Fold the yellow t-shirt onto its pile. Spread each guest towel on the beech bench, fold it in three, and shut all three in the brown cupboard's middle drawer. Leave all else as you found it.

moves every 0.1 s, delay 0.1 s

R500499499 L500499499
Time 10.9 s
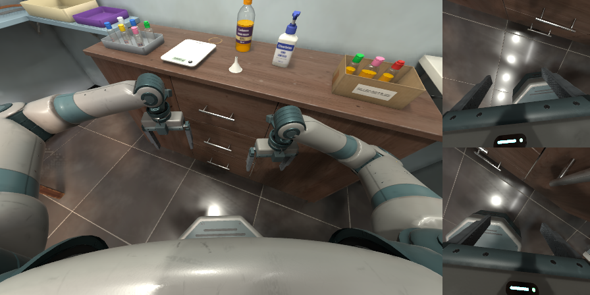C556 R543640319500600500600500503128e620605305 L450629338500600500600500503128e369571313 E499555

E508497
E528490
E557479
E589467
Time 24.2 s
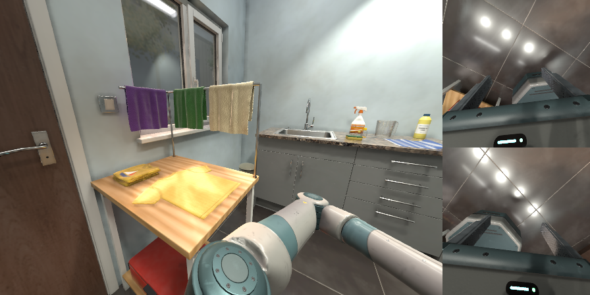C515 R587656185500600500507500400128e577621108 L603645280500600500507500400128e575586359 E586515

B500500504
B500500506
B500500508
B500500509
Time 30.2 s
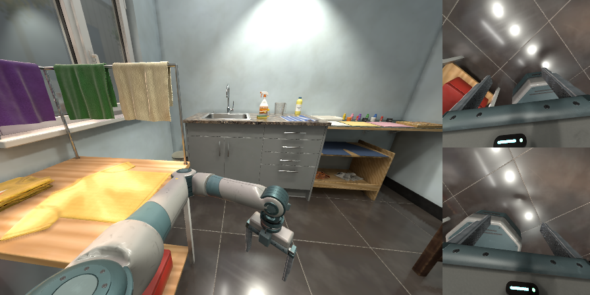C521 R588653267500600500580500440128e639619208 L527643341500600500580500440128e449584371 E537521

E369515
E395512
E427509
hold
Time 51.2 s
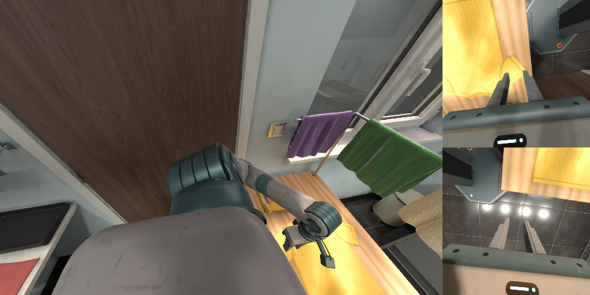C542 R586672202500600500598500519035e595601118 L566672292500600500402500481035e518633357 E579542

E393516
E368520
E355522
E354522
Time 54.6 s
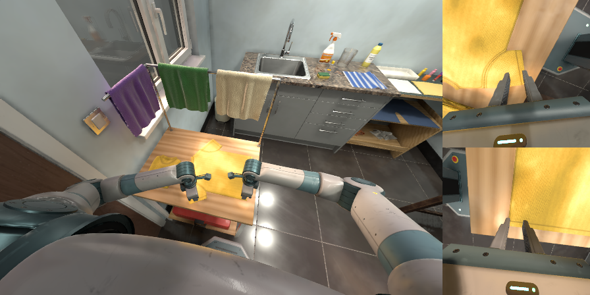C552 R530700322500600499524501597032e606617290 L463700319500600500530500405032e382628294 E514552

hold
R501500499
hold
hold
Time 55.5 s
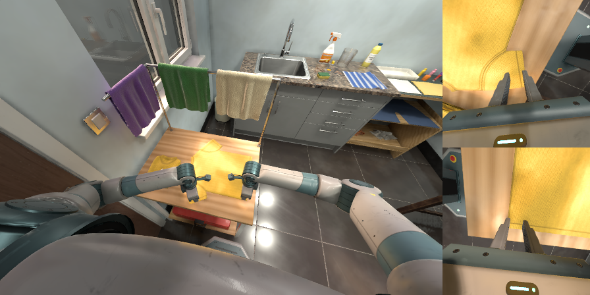C552 R530703322500600499524500597032e605618289 L463703319500600500532500405032e382629293 E514552

R501506499 L500505499
R500504499
hold
hold
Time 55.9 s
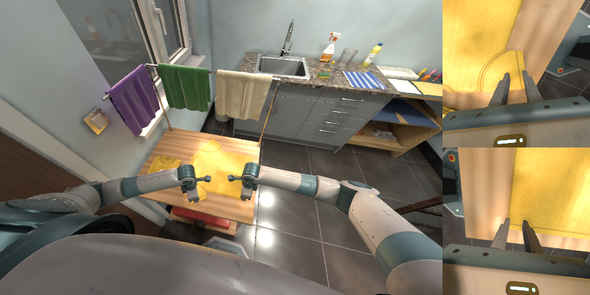C552 R530705322500600500524500597032e605619289 L463705320500600500532500405032e383630293 E514552

R501502499 L500501499
hold
R501501499
R501501499500500500490 L500501500500500501490
R501502501500500500490 L500501501500500501490
R501502502 L500501502500500500497
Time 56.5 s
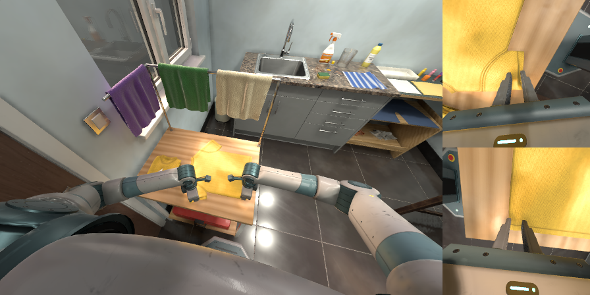C552 R530705323500600500524500597022e605619289 L463705320500600500531500405022e383630293 E514552

R501501502500500500497 L499501503
R501501503500500501491 L498501503501500500495
R501501503 L498501504
R502502503500500500497 L498501504501500501495
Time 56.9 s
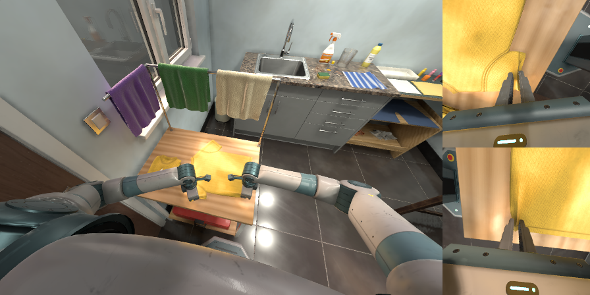C552 R530705324500600500524500597013e605619289 L463705321500600500531500405015e383629293 E514552

R502502504500500500500 L498501504
R502501504500500500497 L498501504500500500497
R502501504 L498501504
hold
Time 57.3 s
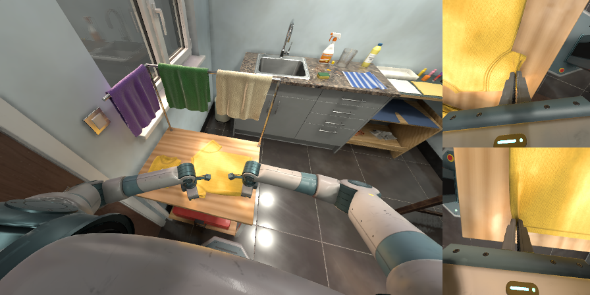C552 R530705325500600500524500597005e605618289 L462705322500600500531500405005e383629294 E514552

R501502502 L499501502
hold
R501501500
hold
hold
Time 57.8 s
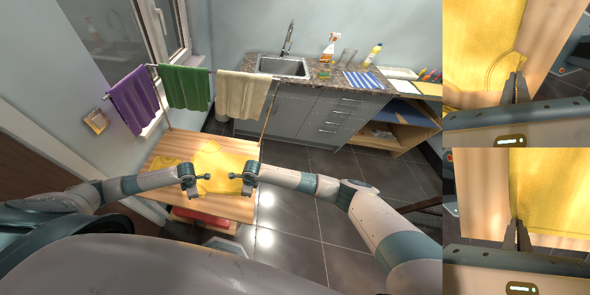C552 R530705326500600500524500597005e605618290 L462705323500600500531500405005e382629294 E514552

R501502500 L500502500
hold
hold
L500501500
hold
hold
L500502499
R501501499
hold
hold
R501502500 L500501499
hold
hold
L500502499
hold
R501501499
hold
R501502499
hold
hold
L500501499
hold
L500502499
hold
hold
hold
hold
L500501499
hold
hold
R501501499 L500502499
hold
R501502499
hold
hold
L500501499
hold
L500502499
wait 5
L500501499
hold
hold
L500502499
R501501499
hold
hold
R501499498 L499500498
R500497496 L499497496
R499495494 L498495494
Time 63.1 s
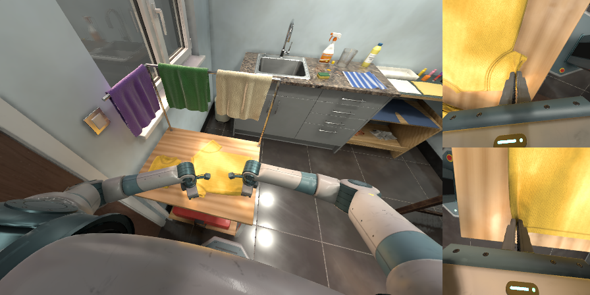C552 R530705325500600500524500597005e605618290 L462705323500600500531500405005e382629294 E514552

R498493491 L498492491
R498494488 L497492488500502500500
R498495486 L497493486500503500500
R497497484 L497495485500504501500
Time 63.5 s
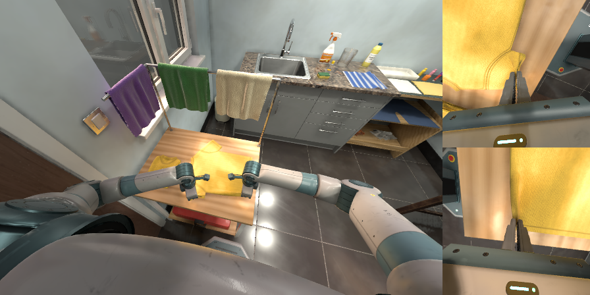C552 R530703323500600500524500597005e606618289 L461703320500600500531500405005e381628293 E514552

R497498484 L497496484500504501500
R496498482 L497497483500505500500
R496498481 L496498482500505500500
R496498480 L496498480500505500500
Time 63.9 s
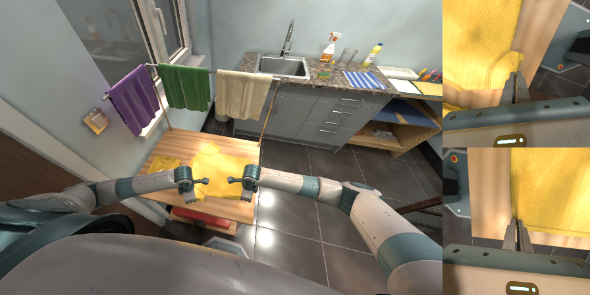C552 R529702318500600500524500597005e606620287 L460702315500600500526500403005e379627291 E514552

R496499479 L496498480500505500500
R496499480 L496498481500504500500
R496499482 L497499482500504500500
R497500485 L497499485
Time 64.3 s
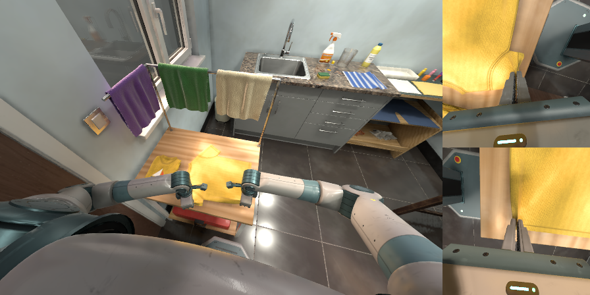C552 R528702312500600500524500597005e607621285 L459701310500600500521500402005e377627290 E514552

R497500488 L498499489
L499499493500501500500
hold
hold
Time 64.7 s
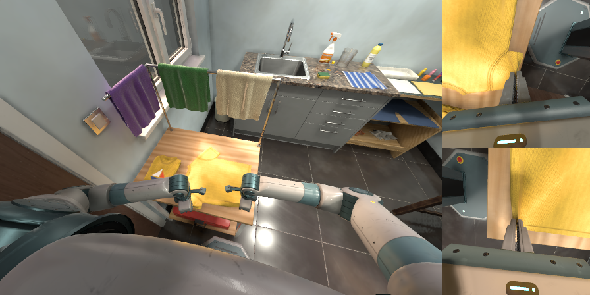C552 R527702309500600500524500597005e607622284 L458701307500600500519500402005e376627288 E514552

hold
hold
R501498499499500500500 L501496500499502500500
R501497500498500500500 L501492501498503500500
R501496501497500501500 L501486504498506500500
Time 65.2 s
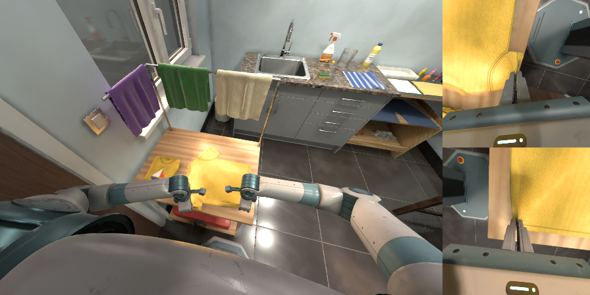C552 R526702308500600499524501597005e607622284 L458700306500600499517499402005e376626289 E514552

R501495502496500501500 L502481506497507500500
R502495503495500501500 L503479508496509500500
R502494504495500501500 L503478510496509500500
R502494504495500502500 L504479513495509499500
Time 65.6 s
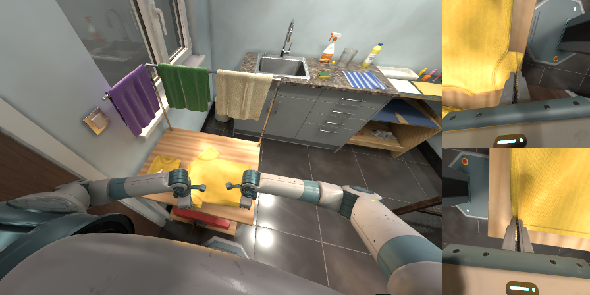C552 R527701309499600494524506597005e607621286 L459695309500600496509496400005e376624293 E514552

R501494505495500502500 L504480515495509499500
R502495505495500502500 L505481517495509499500
R502496505495500501500 L506482518496509499500
R502496505495500501500 L506483520496509499500
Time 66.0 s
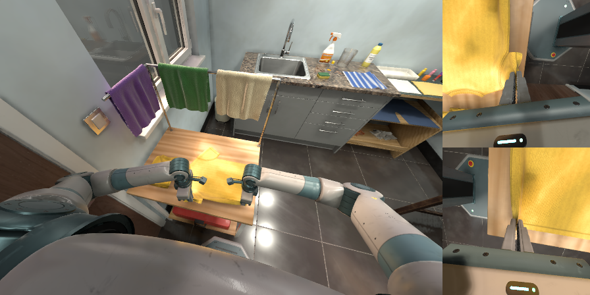C552 R527699311497599489523511597005e607619287 L460689313501600491500491400005e377622298 E514552

R502496506495500501500 L506485521496509499500
R502496506495500501500 L506487523496509500500
R502497507495500501500 L507489524496509499500
R502498507495500501500 L507491525496509499500
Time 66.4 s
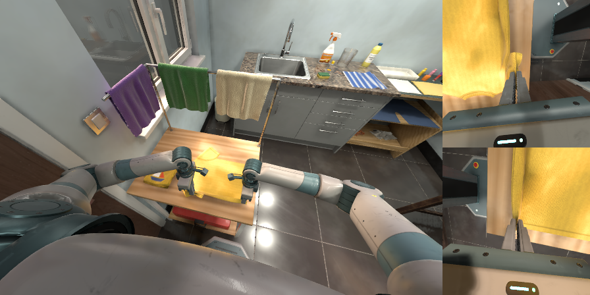C552 R528698313496598483523517596005e606618289 L462685321500599486489486402005e381619306 E514552

R503498507495500502500 L507493525496509499500
R503498506495500502500 L507495526496509500500
R503498507495500502500 L507496526496509500500
R502499506495500501500 L508499526496510499500
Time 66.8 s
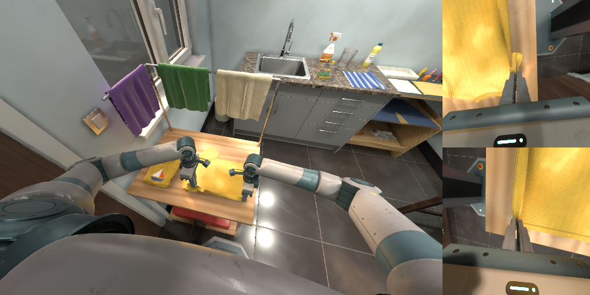C552 R528698315495597478523522595005e605617290 L463683329499598482481482404005e384617310 E514552

R502499507495500501500 L508501526496510499500
R502500506495500501500 L507503526496509499500
R502500507495500501500 L507505526496509499500
R503501507495500501500 L506506525496509499500
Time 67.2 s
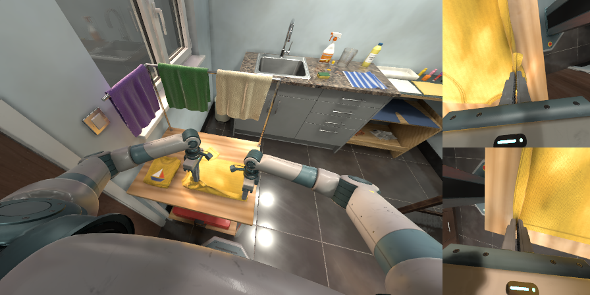C552 R529698318493596472523529593005e603616292 L466684338498597476469477408005e391616317 E514552

R502501507495500502500 L507508524497509499500
R502501506495500502500 L506510523497509499500
R502502506495500502500 L506512522497509500500
R502502506495500501500 L506514520496509500500
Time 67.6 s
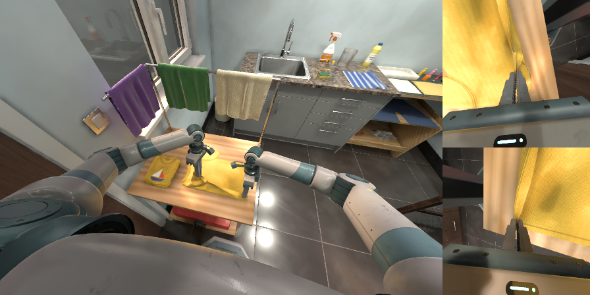C552 R529699320492594466522535591005e601616293 L468687346497596472460473412005e397616321 E514552

R502503506495500501500 L505515518496509500500
R502503505495500501500 L505517517496509499500
R502503504495500501500 L504518515497509499500
R501503504495500501500 L504519513497509499500
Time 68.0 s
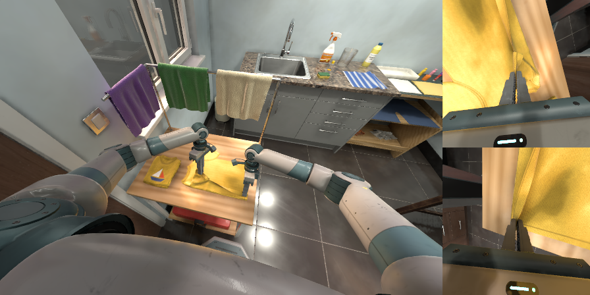C552 R530700322491592461522540589005e598616295 L469693352494594468451469418005e404617325 E514552

R501503504495500501500 L503519511497509499500
R502504503496500501500 L503518509497509499500
R501504502496500501500 L502517507497508499500
R501503501 L501514504498506500500
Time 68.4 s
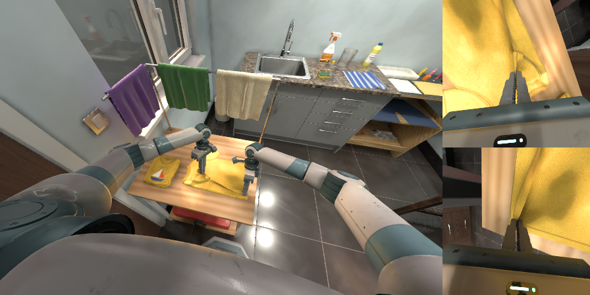C552 R530701324490589456521545587005e595616296 L470699355492593465443467425005e410618327 E514552

R501502501498500501500 L500510502499504500500
L501506500
hold
L501500499500501500500
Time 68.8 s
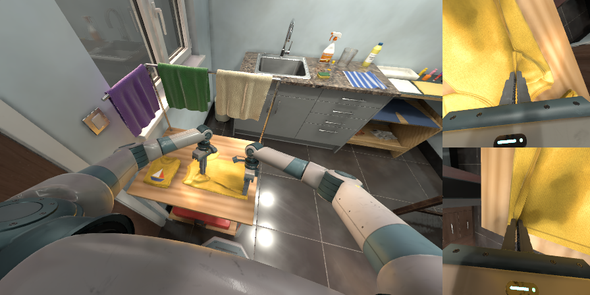C552 R530702324489588454521547586005e594617296 L470702356491593464441466427005e412618327 E514552

L500499499
hold
hold
R501499500503500499504 L501499500503499500504
R501499502506500498510 L502499502506498499510
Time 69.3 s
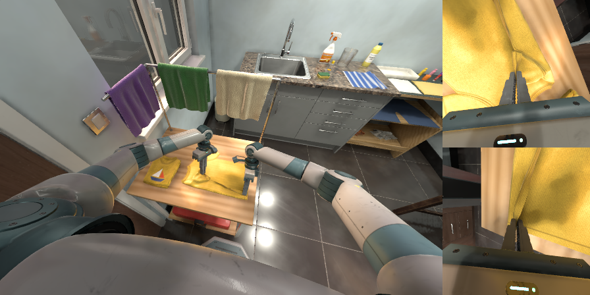C552 R530702324489589455521547586008e594617296 L470702356491593464440466427008e413618327 E514552

R501499503509500498500e509495500 L503498503508497498500
R501498503511500497507 L503498503509497498508
R501498503511500497500 L504498503509497498500
R501498503511500497508 L504498503510497498507
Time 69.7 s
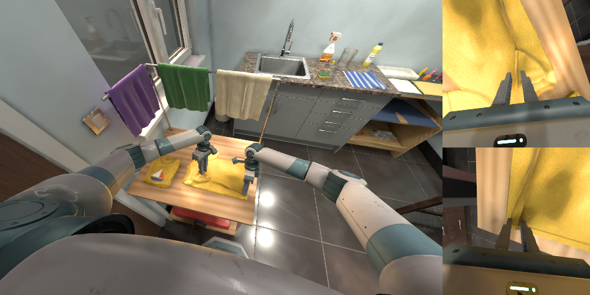C552 R530702325492593464522537590022e598615296 L471702357493596472442474423023e409618325 E514552

R502498504511500498500 L503498504510496499500
R501498504510500498500 L503497504509496499500
R501498502507500499500 L503498502506497499500
L502498500504499499500
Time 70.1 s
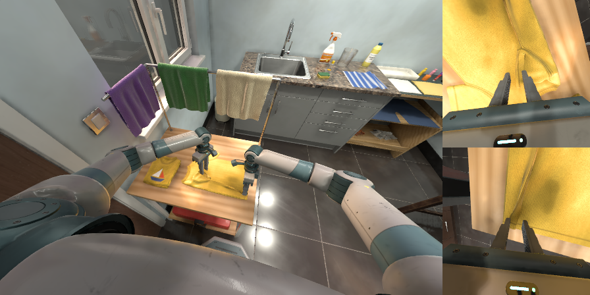C552 R531702327494597475523526594030e601615295 L472701359495598482445482418030e406619324 E514552

R501499500502500500500
hold
L500499499
hold
R500500498
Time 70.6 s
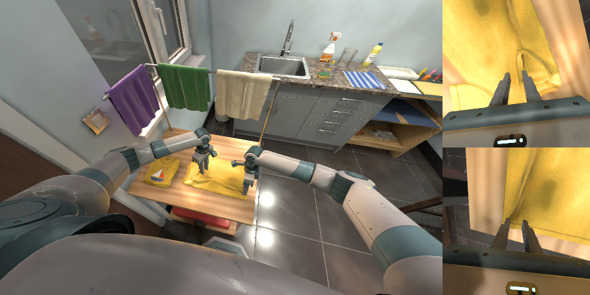C552 R531701327494597476523524594030e601615294 L472701359496599483445484418030e405619323 E514552

R500501497502500499500 L500500498501500500500
R500502496505500498500 L499502497503500499500
R500503496509500497500 L499504497506500499500
R500504496513500497500 L499504497509500498500
R499504497516500496500 L500504498512500497500
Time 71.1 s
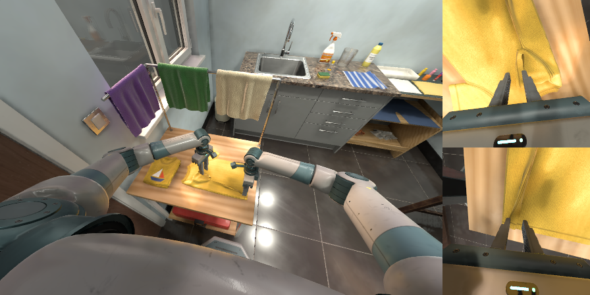C552 R531702326496598482523518595030e603615293 L472702358497599487445487418030e403620321 E514552

R500504499517500496500 L500503498512500497500
R501502502513500497500 L501502500509500498500
R501500505 L503501503
R502500508 L505500506503500499500
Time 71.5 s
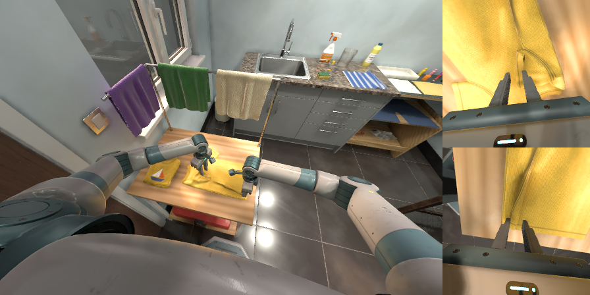C552 R531704327500600498524502597030e605617291 L472703359500600498445498417030e399620319 E514552

R503500511 L508500510
R504500514501500500500 L509500512
R504500514 L510500512
R504500514 L510500511500500500500
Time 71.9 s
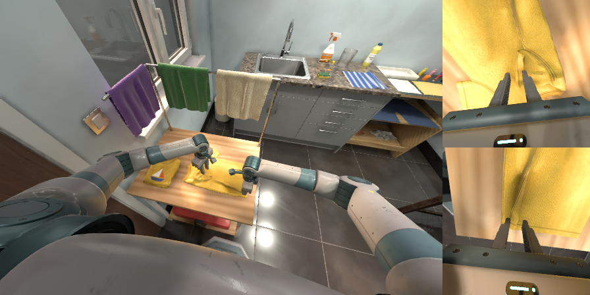C552 R531704330500600499523501597030e604616291 L474704361500600500445500417030e401621320 E514552

R504499513 L510499511
R504500513 L509499511
R504500513 L509500511
R503500512 L509500510
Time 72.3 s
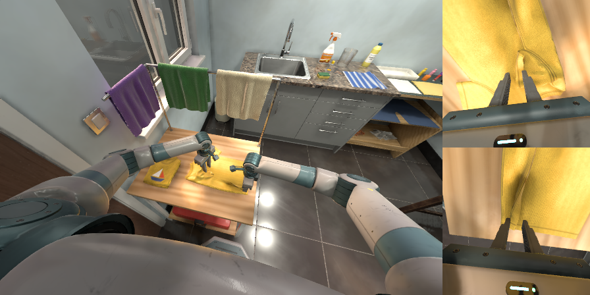C552 R533704334500600500523500597030e603615293 L476703365500600500445500417030e405621322 E514552

R503500511 L508500510
R503499510 L508499509
R503499509 L507499508
R502497508 L506497507
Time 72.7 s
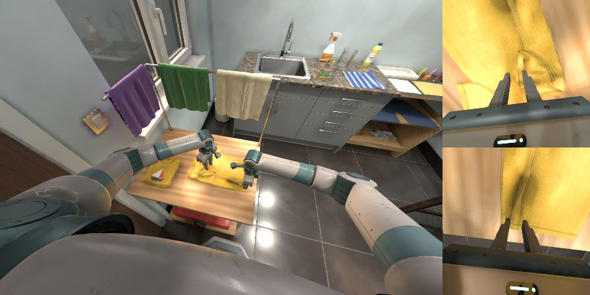C552 R534704338500600500524500597030e602614294 L479703369500600499445499417030e409620324 E514552

R502494506 L505494506
R501491506 L504491505
R502488505 L504488504
R501487504 L504486502
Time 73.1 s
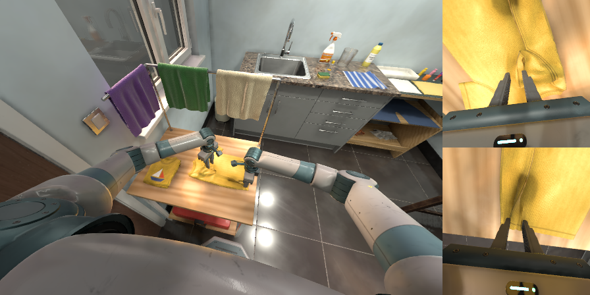C552 R534702340500600500524500597030e602613295 L480702370500600500445500417030e410620325 E514552

R501487502 L503486502
R501489501 L502488501
R501491500 L501491500
hold
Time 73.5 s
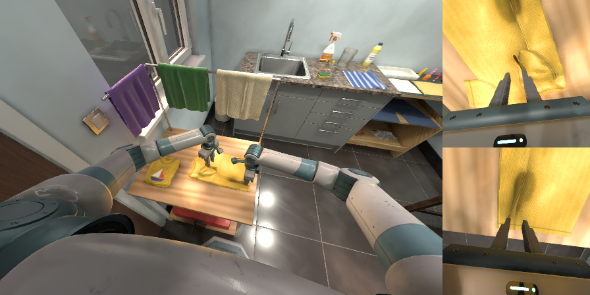C552 R534698342500600500523500597030e603611296 L481698371500600500445500417030e410618326 E514552

L500497499
hold
hold
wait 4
R502498504 L501497505500501500500
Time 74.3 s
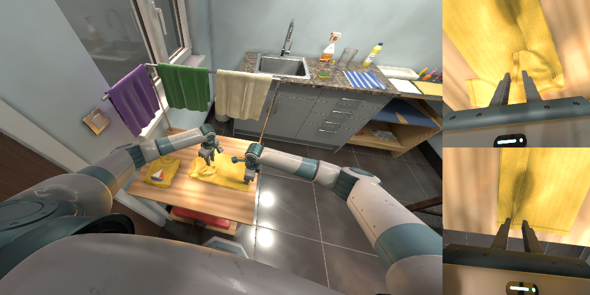C552 R534698342500600500524500597030e603611296 L481697371500600500445500417030e410618326 E514552

R504496510 L503496511500502500500
R506495519 L505494521500503500500
R509495527e494489512 L507493529500504500500
R511495533 L507493537501505500500
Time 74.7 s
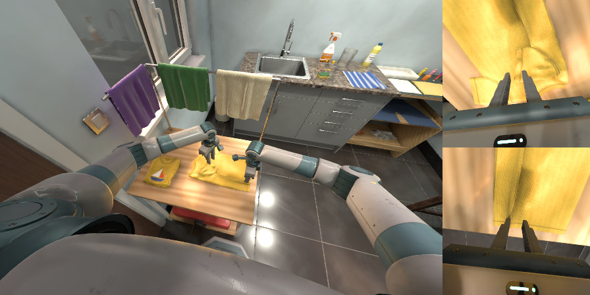C552 R536697347500600500524500597030e602610298 L483696377500600500442500418030e413616329 E514552

R512496537 L507495541501506500500
R513497540 L508496543501506500500
R513498541 L508498544501506500500
R513502541 L507502544501507500500
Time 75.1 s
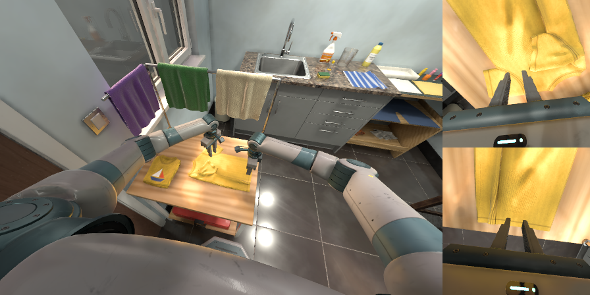C552 R540696359500600499523500597030e599606302 L485695390500600499437500422030e422613334 E514552

R513505541 L506506543501507500500
R512509538 L505510539501506500500
R511510533 L505511534501505500500
R508509525 L503510526501504501500
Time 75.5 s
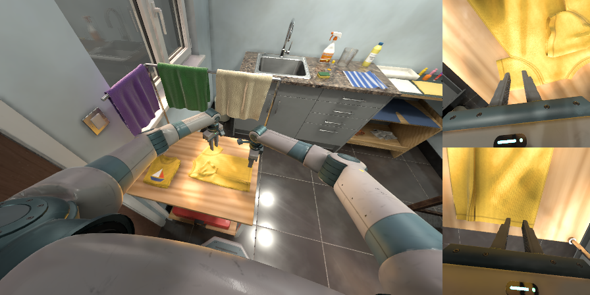C553 R543698372500600499524501597030e591605306 L487698403500600499432500427030e435609338 E514552

R506507518 L502508518501503501500
R504504510 L501505510
L500502504501501500500
hold
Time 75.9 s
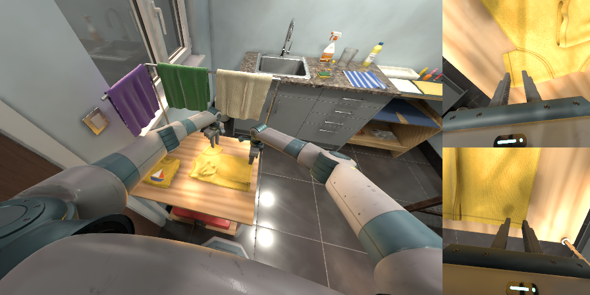C553 R545700376500600499523500597030e587605307 L487700408500600499430499428030e442607339 E514552

L500499499
hold
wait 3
L500497497
hold
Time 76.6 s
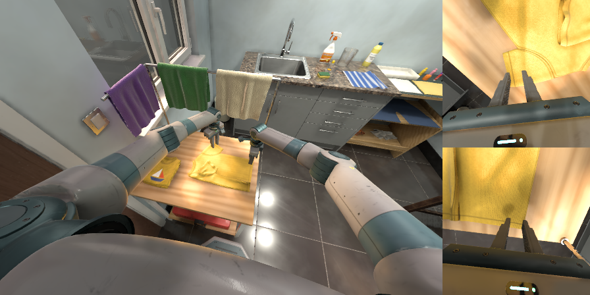C552 R545701377500600500524500597030e587605307 L487701409500600500430500429030e443607339 E514552

hold
hold
hold
R500502499 L500501499
R500506499 L500506499
